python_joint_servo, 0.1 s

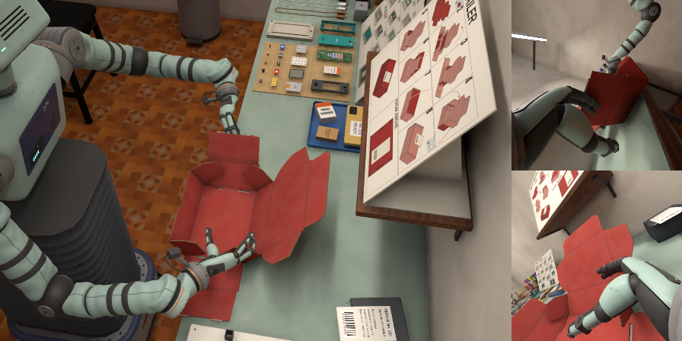R joints 30 12 8 93 96 -70 47, 573 -111 903, -3 99 -14, 100 2 -2, 81, tips 13 -11 103, 18 90 104, 4 90 105. L joints 23 48 -6 95 136 -66 -73, 524 222 872, 46 -54 -70, -1 79 -62, 57, tips 13 -4 104, 18 -75 105, 4 -74 106. Torso joints 194. Base. Camera 747 -770 1935, -11 63 -76, 99 16 -1
right.servo_j([0.526, 0.211, 0.140, 1.626, 1.676, -1.224, 0.823])
right.gripper.move(0.081)
right.move_thumb(0.013, -0.011, 0.103)
right.move_index(0.018, 0.090, 0.104)
right.move_middle(0.004, 0.090, 0.105)
left.servo_j([0.409, 0.833, -0.111, 1.663, 2.380, -1.149, -1.277])
left.gripper.move(0.057)
left.move_thumb(0.013, -0.004, 0.104)
left.move_index(0.018, -0.075, 0.105)
left.move_middle(0.004, -0.074, 0.106)
torso.move(0.194)
base.move(0.000, 0.000, 0.000)

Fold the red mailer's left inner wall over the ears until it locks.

right.servo_j([0.520, 0.222, 0.131, 1.597, 1.691, -1.236, 0.835])
right.gripper.move(0.080)
right.move_middle(0.003, 0.089, 0.105)
left.move_thumb(0.013, -0.005, 0.104)
left.move_index(0.018, -0.074, 0.105)
